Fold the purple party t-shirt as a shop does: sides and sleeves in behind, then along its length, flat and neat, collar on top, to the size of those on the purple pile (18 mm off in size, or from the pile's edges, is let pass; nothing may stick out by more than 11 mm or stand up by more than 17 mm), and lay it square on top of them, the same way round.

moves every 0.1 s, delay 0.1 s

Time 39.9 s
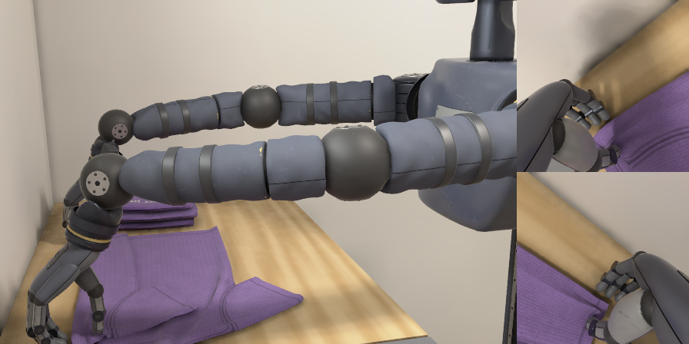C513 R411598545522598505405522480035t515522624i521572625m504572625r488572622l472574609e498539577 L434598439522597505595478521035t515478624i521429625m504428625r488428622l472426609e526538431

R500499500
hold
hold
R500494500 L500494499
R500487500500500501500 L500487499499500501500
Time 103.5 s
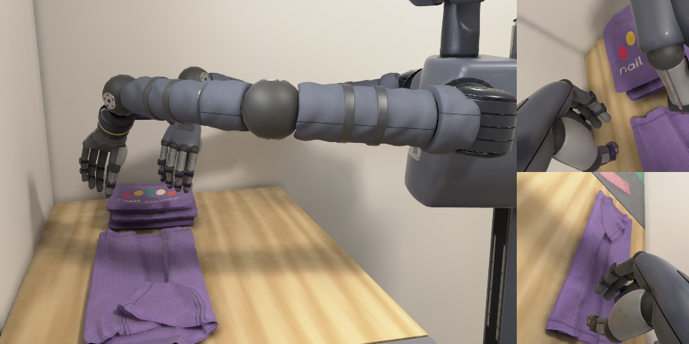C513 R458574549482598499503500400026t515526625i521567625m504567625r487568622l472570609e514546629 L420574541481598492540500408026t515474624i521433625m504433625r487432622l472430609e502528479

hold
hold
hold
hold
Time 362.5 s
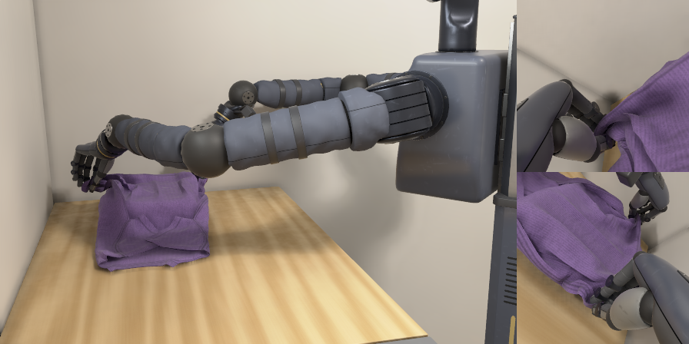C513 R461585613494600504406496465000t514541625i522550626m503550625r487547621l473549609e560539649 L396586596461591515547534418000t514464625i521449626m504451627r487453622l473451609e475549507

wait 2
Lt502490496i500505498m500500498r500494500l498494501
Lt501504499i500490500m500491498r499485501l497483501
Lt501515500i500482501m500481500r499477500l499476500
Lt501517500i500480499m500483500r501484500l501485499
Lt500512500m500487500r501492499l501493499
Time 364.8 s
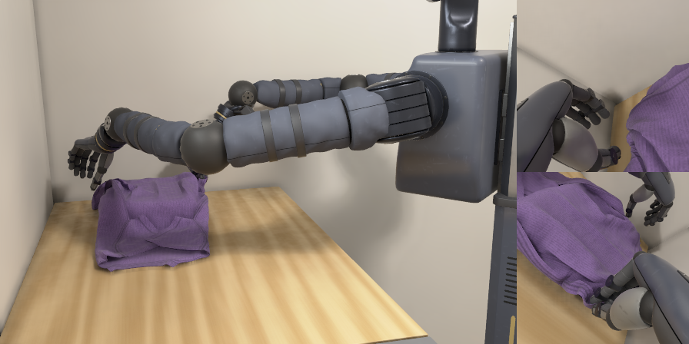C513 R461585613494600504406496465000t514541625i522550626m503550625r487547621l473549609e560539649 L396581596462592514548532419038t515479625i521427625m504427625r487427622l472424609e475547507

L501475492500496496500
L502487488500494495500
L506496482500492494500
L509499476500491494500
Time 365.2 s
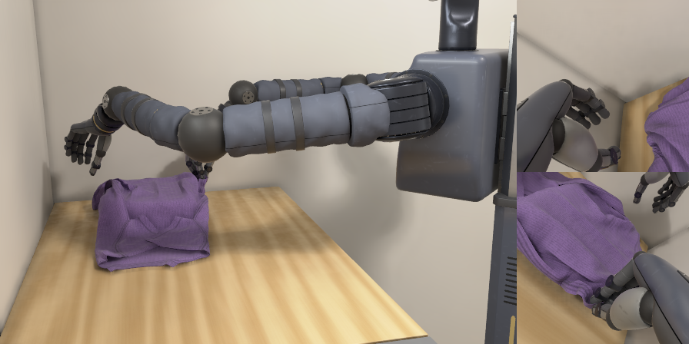C513 R461585613494600504406496465000t514541625i522550626m503550625r487547621l473549609e560539649 L397573592467594511556529422038t515479625i521427625m504427625r487427622l472424609e474542505

L514500470501490494500
L518501465501490494500
L522501461501490494500
L523501458500490494500
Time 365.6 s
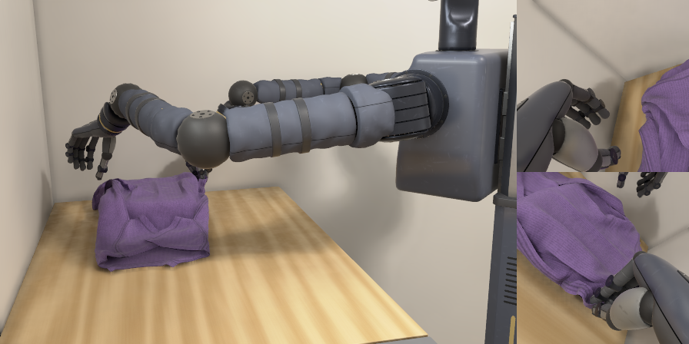C513 R461585613494600504406496465000t514541625i522550626m503550625r487547621l473549609e560539649 L404573578474596508569524432038t515479625i521427625m504427625r487427622l472424609e476541492

L524502456500490494500
L525503456500490493500e515493459
L525502457500490493500e517490460
L525502458501490494500
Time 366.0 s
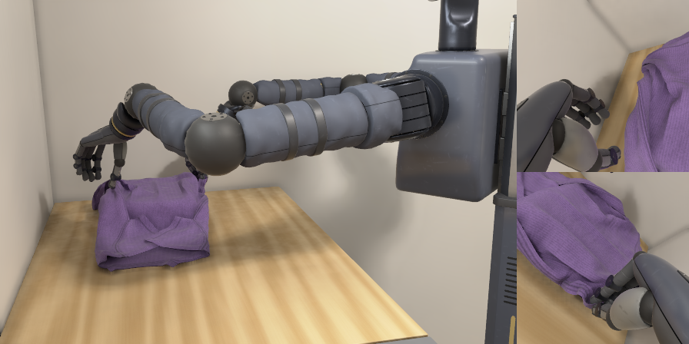C513 R461585613494600504406496465000t514541625i522550626m503550625r487547621l473549609e560539649 L414574561480598506579519442038t515479625i521427625m504427625r487427622l472424609e481540474

L523503461500490494500
L521504464500489494500
L520507466500488495500
L519511468499488495500
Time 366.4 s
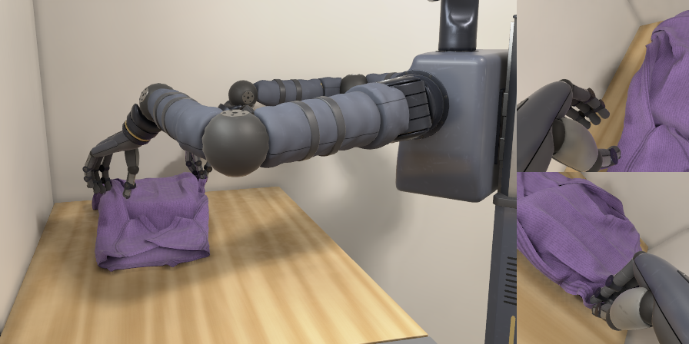C513 R461585613494600504406496465000t514541625i522550626m503550625r487547621l473549609e560539649 L424575544488599504589513456038t515479625i521427625m504427625r487427622l472424609e489537460

L519514469499487495500
L519517469499487496500
L519521469499487496500
L518522470499487496500
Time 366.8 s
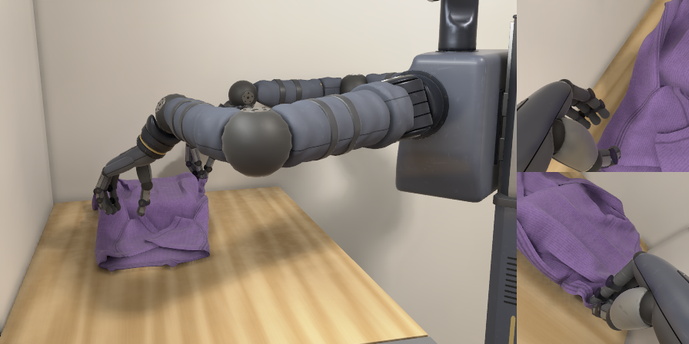C513 R461585613494600504406496465000t514541625i522550626m503550625r487547621l473549609e560539649 L434582529494600502597506476038t515479625i521427625m504427625r487427622l472424609e497535451

L516521474499488496500
L514518479499490497500
L511514485499493497500
L507509490500496498500
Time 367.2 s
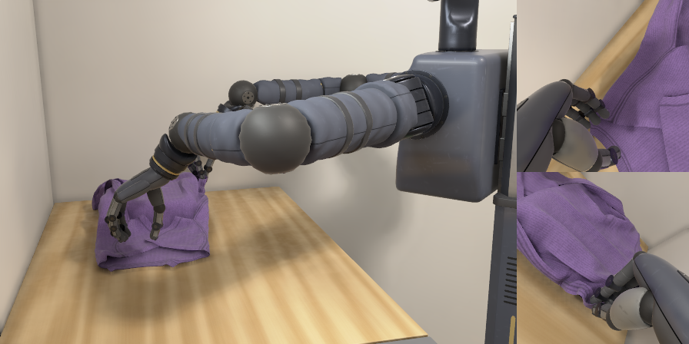C513 R461585613494600504406496465000t514541625i522550626m503550625r487547621l473549609e560539649 L441591518499600500600501492038t515479625i521427625m504427625r487427622l472424609e503533445

L503504495500498499500
L501501499
R500500500
hold
hold
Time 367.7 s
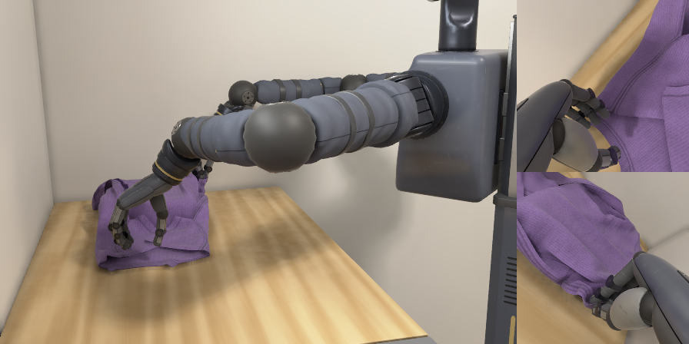C513 R461585613494600504406496465000t514541625i522550626m503550625r487547621l473549609e560539649 L442593516500600500600500495038t515479625i521427625m504427625r487427622l472424609e505532444

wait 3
L500501500
L500503500
L500506500
L501508501
L501509501
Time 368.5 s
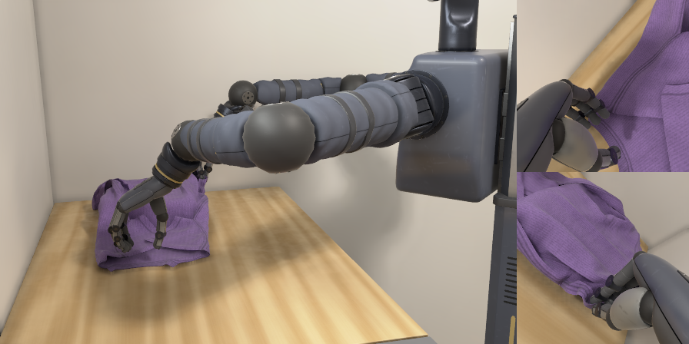C513 R461585613494600504406496465000t514541625i522550626m503550625r487547621l473549609e560539649 L442595516500600500600500495038t515479625i521427625m504427625r487427622l472424609e504532444

L501509501
L500509501
L500508501
L500505501
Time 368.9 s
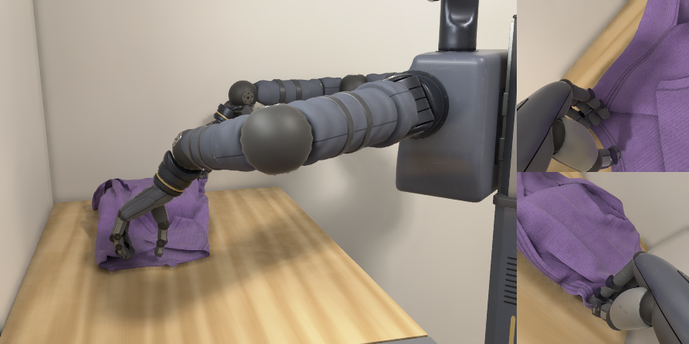C513 R461585613494600504406496465000t514541625i522550626m503550625r487547621l473549609e560539649 L442599517500600500600500495038t515479625i521427625m504427625r487427622l472424609e503533445

L500503500
L500502500
hold
hold
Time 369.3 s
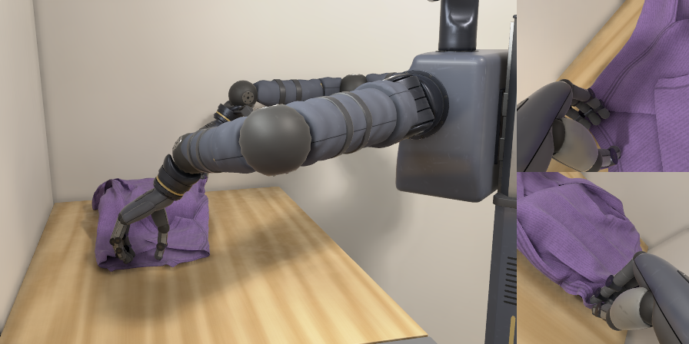C513 R461585613494600504406496465000t514541625i522550626m503550625r487547621l473549609e560539649 L442600517500600500600500495038t515479625i521427625m504427625r487427622l472424609e503533445

hold
hold
L501500500
L501501500
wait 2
L500501500
hold
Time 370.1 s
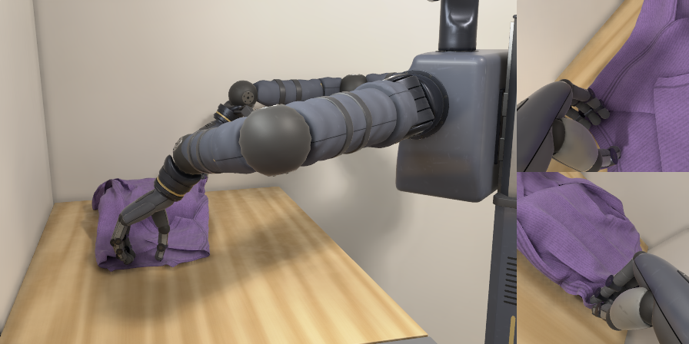C513 R461585613494600504406496465000t514541625i522550626m503550625r487547621l473549609e560539649 L442600517500600500600500495038t515479625i521427625m504427625r487427622l472424609e503533445

hold
L500500500
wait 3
R501500498 L501500497
R502499495 L502500494
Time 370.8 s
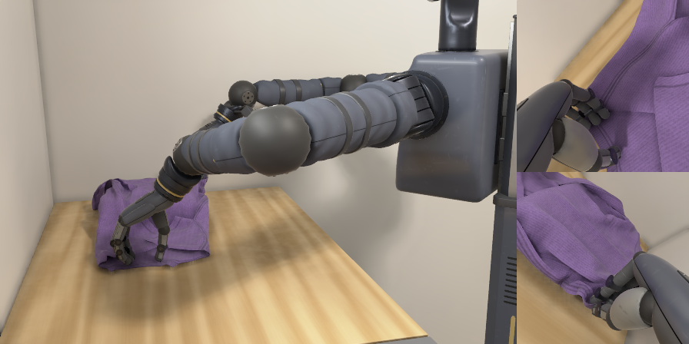C513 R461585613494600504406496465000t514541625i522550626m503550625r487547621l473549609e560539649 L442601517500600500600500495038t515479625i521427625m504427625r487427622l472424609e503533445

R503499491499499500500 L503500489
R503499488498499500500 L503499486
R504499485497499500500 L504499483
R505499484498498500500 L505500481
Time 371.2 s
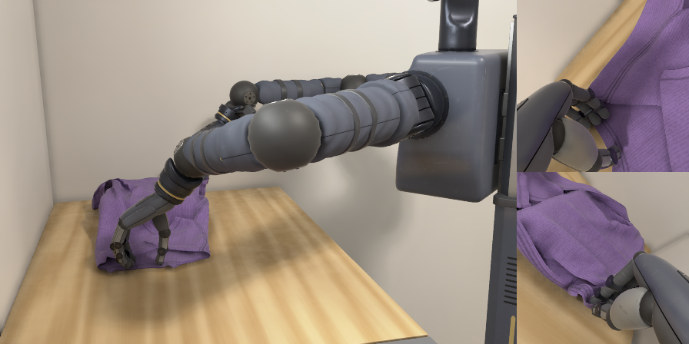C513 R462585608494600502407495465000t514541625i522550626m503550625r487547621l473549609e560539649 L443601512500600500600500495038t515479625i521427625m504427625r487427622l472424609e506532443

R505499484498498500500 L506500480
R505500483497498500500 L505500480
R505500483 L505500480
R505500483498499500500 L505500481
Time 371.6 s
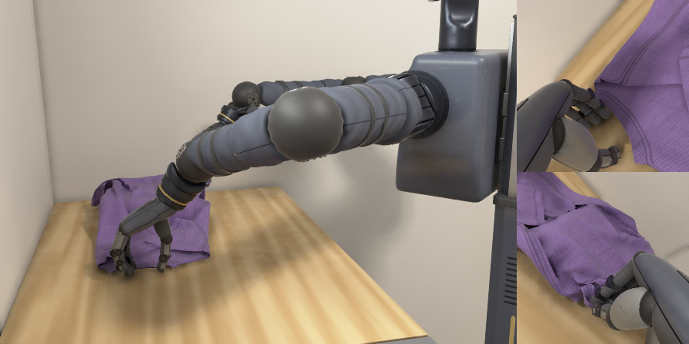C513 R464585601494600498408494462000t514541625i522550626m503550625r487547621l473549609e560540649 L446601503500600500600500495038t515479625i521427625m504427625r487427622l472424609e513527438

R505499483497498500500 L505500481
R505500483497498500500 L505500480
R504500483498499501500 L506499480
R505500483498499501500 L506500480
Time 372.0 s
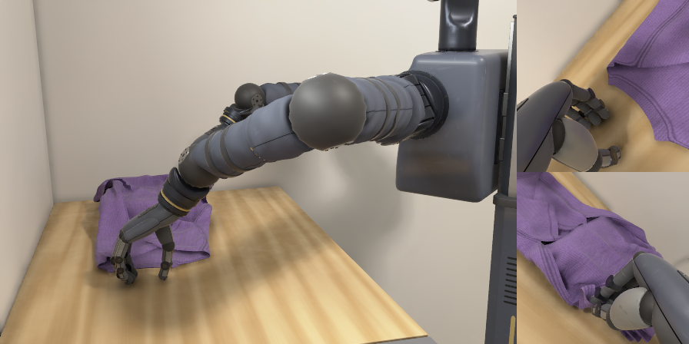C513 R466584594494600494409492460000t514541625i522550626m503550625r487547621l473549609e559541648 L448601495500600500600500495038t515479625i521427625m504427625r487427622l472424609e519523435

R505500482497498501500 L505500480
R505501482497498501500 L505500480
R505502482497499501500 L505500480
R505502483497499501500 L505500480
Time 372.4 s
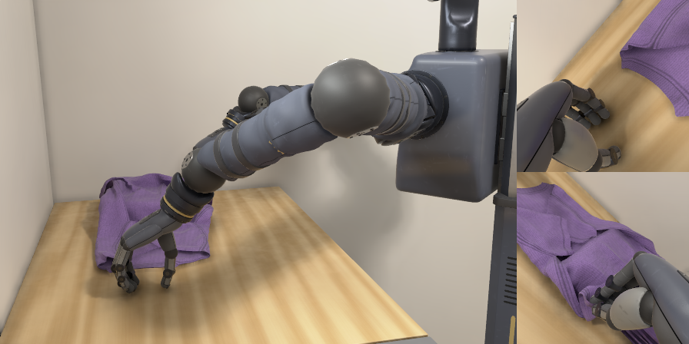C513 R468585586493599490410489459000t514541625i522550626m503550625r487547621l473549609e559543647 L450601486500600500600500495038t515479625i521427625m504427625r487427622l472424609e526519433

R505501483497498501500 L505499480
R505501483497498501500 L506499480
R505502482497499501500 L506500480
R505503482497499501500 L506500481e514495497
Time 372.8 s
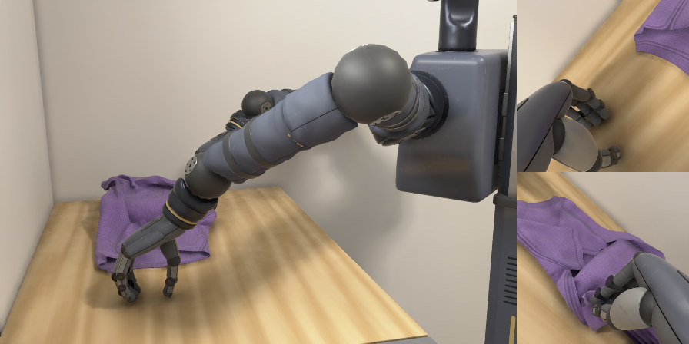C513 R470585578492599486411486457000t514541625i522550626m503550625r487547621l473549609e558545646 L453601477500600500600500495038t515479625i521427625m504427625r487427622l472424609e532515431

R505503482497499501500e499504497 L505500481
R505503482497498501500e498504496 L505500480
R505503482497498501500e498504496 L505499480
R505504482497499501500e498504496 L506500481
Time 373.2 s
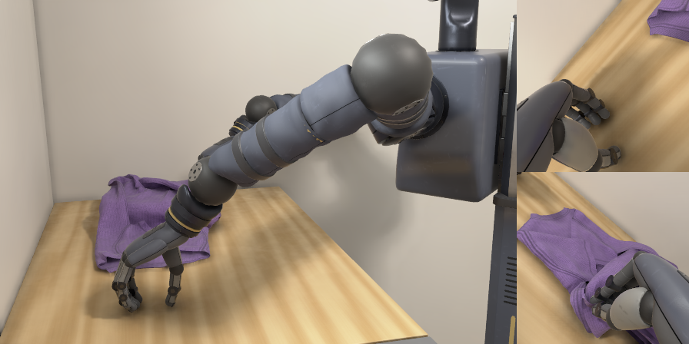C513 R472587570491598482412483456000t514541625i522550625m503550625r487547621l473549609e558547644 L455601469500600500600500495038t515479625i521427625m504427625r487427622l472424609e537512431

R504504482497499501500 L505500480
R504504482498499501500 L505500480
R504505482498499501500 L505499480
R505505482498498501500 L505500480
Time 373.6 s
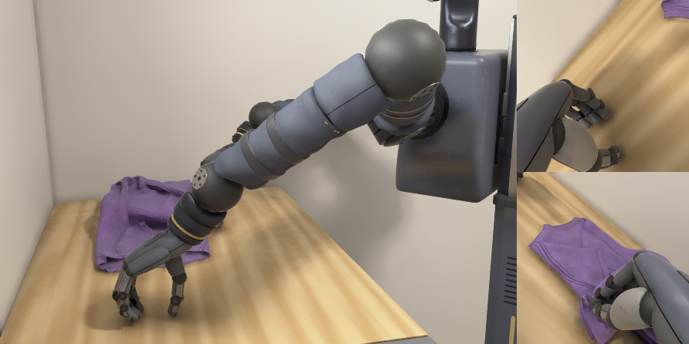C513 R474588562489597478413480455000t514541625i522550625m503550625r487547621l473549609e557549642 L457601460500600500600500495038t515479625i521427625m504427625r487427622l472424609e541508431

R505506482498498501500 L505500480
R505507481498499501500 L505500481
R505507481498499501500 L505499480
R504507482498499501500 L505500480
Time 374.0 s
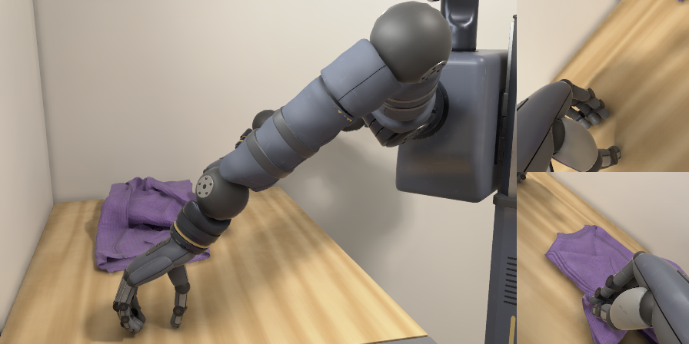C513 R476591554489596475414478454000t514541625i522550625m503550625r487547621l473549609e555552639 L459601452500600500600500495038t515479625i521427625m504427625r487427622l472424609e543503432

R504506484498499501500 L505500483
R503506487498499500500 L504500486
R502505490498499500500 L502499490
R502503494 L501499493
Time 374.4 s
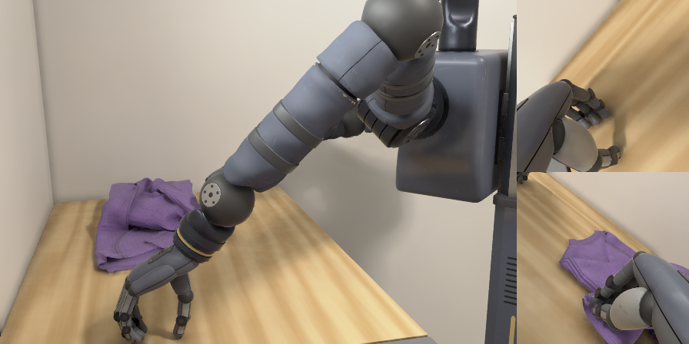C513 R478594547489595472415476453000t514541625i522550625m503550625r487547621l473549609e555556635 L461601445500600500600500495038t515479625i521427625m504427625r487427622l472424609e541496436

R501501497 L501500496
L501500499500500501500
hold
hold
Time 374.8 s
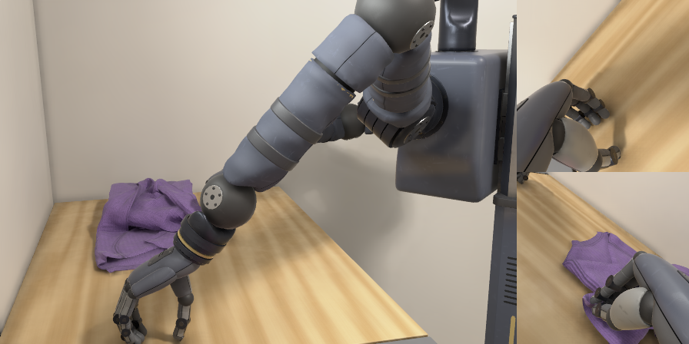C513 R478595546488595471415476453000t514541625i522550625m503550625r487547621l473549609e554557634 L461601443499600500600501495038t515479625i521427625m504427625r487427622l472424609e539494437

hold
hold
hold
hold
L500500501
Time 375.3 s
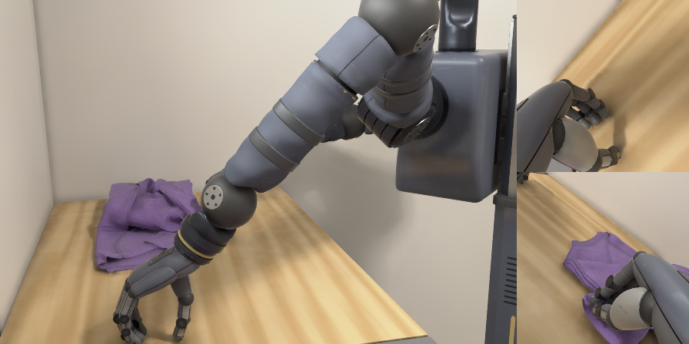C513 R478595546488595471415476453000t514541625i522550625m503550625r487547621l473549609e554557634 L462601443499600500600501495038t515479625i521427625m504427625r487427622l472424609e540495437

hold
hold
L501500500
hold
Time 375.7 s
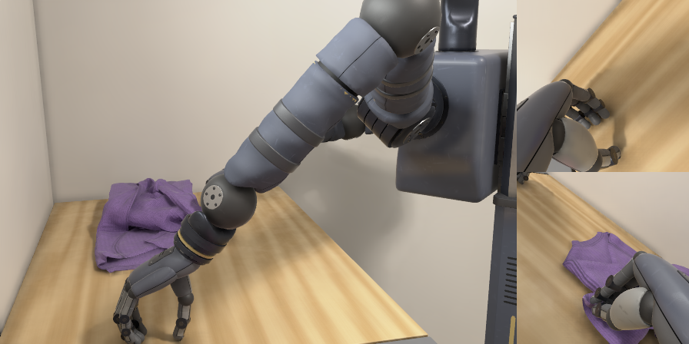C513 R478595546488595471415476453000t514541625i522550625m503550625r487547621l473549609e554557634 L461601444499600500600501495038t515479625i521427625m504427625r487427622l472424609e541495436

hold
hold
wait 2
L499495505
L497490511
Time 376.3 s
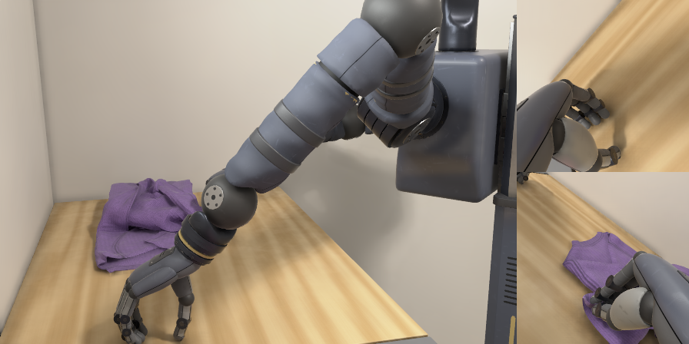C513 R478595546488595471415476453000t514541625i522550625m503550625r487547621l473549609e554557634 L462601444500600500600500495038t515479625i521427625m504427625r487427622l472424609e541495436

L496484518500500499500e503494502
L495481524e502494503
L493486530e502504498
L492492535
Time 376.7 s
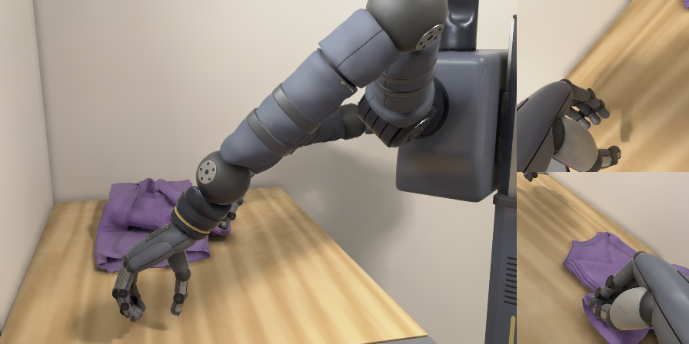C513 R478595546488595471415476453000t514541625i522550625m503550625r487547621l473549609e554557634 L460594452500600500600500495038t515479625i521427625m504427625r487427622l472424609e542494437

L491496538
L491499540
L490500542
L490500544
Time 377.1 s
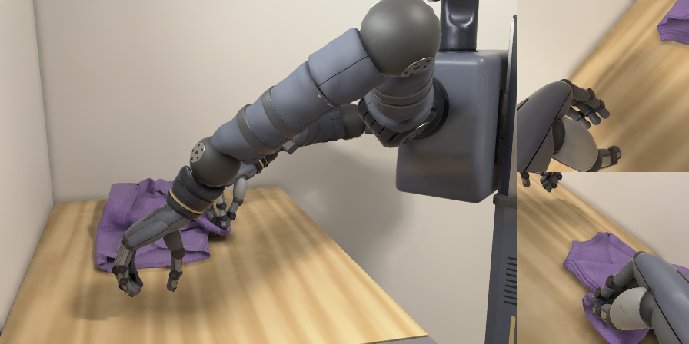C513 R478594546488595472415476453000t514541625i522550625m503550625r487547621l473549609e554557634 L456593469500600500600500495038t515479625i521427625m504427625r487427622l472424609e540501434

L490500544
L490500544
L491499544
L491499543
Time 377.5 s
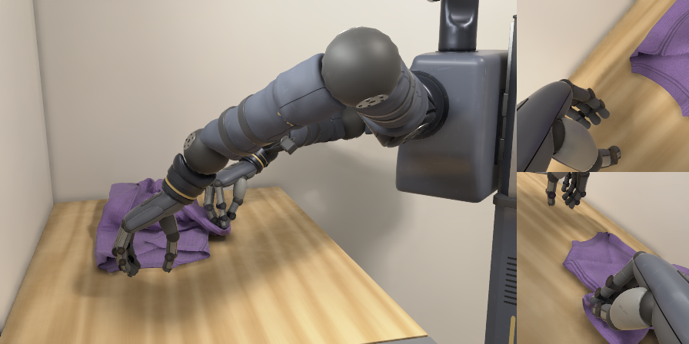C513 R478595546488595472415476453000t514541625i522550625m503550625r487547621l473549609e554557634 L451593488500600500600500495038t515479625i521427625m504427625r487427622l472424609e529510434

L491500541
L492501540
L492501538
L493502535
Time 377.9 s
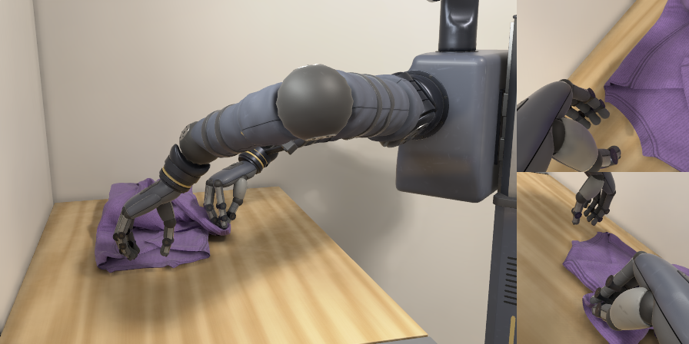C513 R478595546488595472415476453000t514541625i522550625m503550625r487547621l473549609e554557634 L447593506500600500600500495038t515479625i521427625m504427625r487427622l472424609e515520438

L494509529
L496517522
L497517515
L499513510
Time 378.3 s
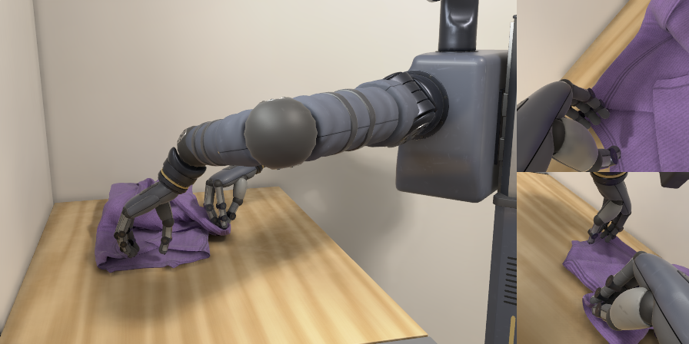C513 R478595546488595471415476453000t514541625i522550625m503550625r487547621l473549609e554557634 L444598517501600500600499495038t515479625i521427625m504427625r487427622l472424609e505531444

L500507505
hold
hold
hold
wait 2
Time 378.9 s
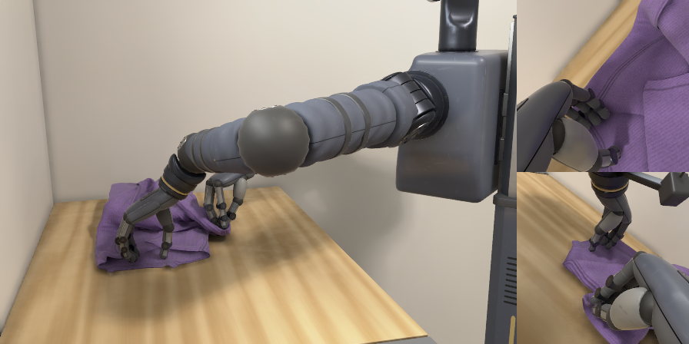C513 R478595546488595471415476453000t514541625i522550625m503550625r487547621l473549609e554557634 L444600519500600500600500495038t515479625i521427625m504427625r487427622l472424609e502534445

L500499500
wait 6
L500500500
L500501500
L500503500
L500503500
L500503500
Li500500501
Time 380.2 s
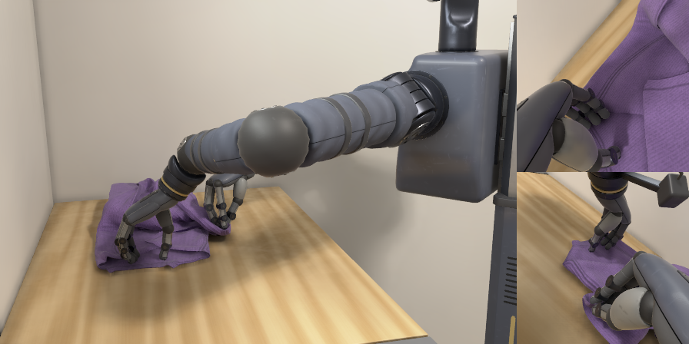C513 R478594546488595471415476453000t514541625i522550625m503550625r487547621l473549609e554557634 L444601519500600500600500495038t515480625i521427625m504427625r487427622l472424609e502534446

hold
hold
hold
Lt500499499
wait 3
L501502500i499499500
hold
Lt500500501
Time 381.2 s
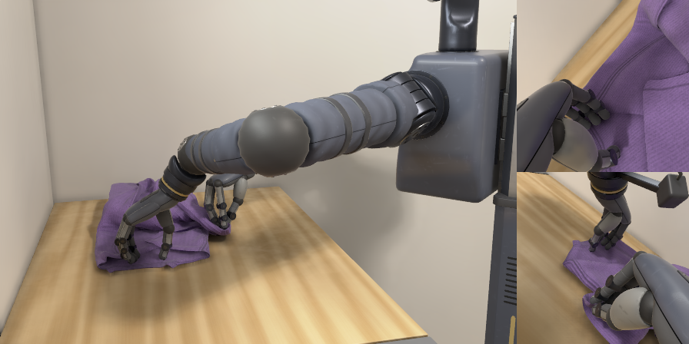C513 R478594546488595471415476453000t514541625i522550625m503550625r487547621l473549609e554557634 L444601519500600500600500495037t515479624i520427625m504427625r487427622l472424609e502534446

Li500499500
hold
Lt500501500
hold
Li501499500
L501502498
L501502497t500502500
L501502495
L502502493
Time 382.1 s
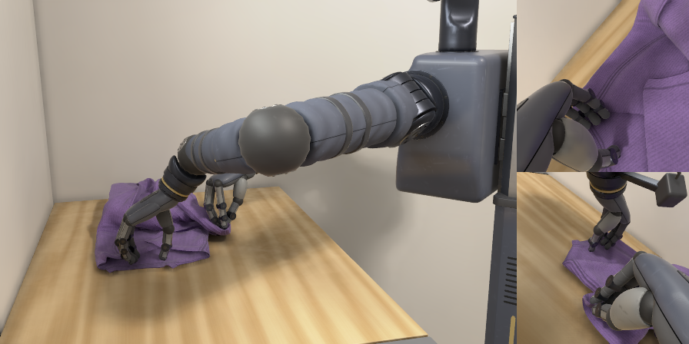C513 R478594546488595471415476453000t514541625i522550625m503550625r487547621l473549609e554557634 L444601518500600500600500495037t515479624i521427625m504427625r487427622l472424609e503533445

L502502490
L502503489
L503503488t499501501i500501500
L503503487t498501501i499501500
